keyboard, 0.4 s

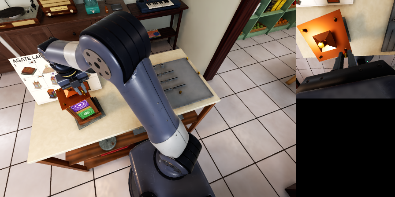R -313 504 371, 0 100 0, 83 0 55, 15. Base. Camera 757, 0 84 55, 100 0 0

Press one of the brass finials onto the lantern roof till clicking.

> f11 x15
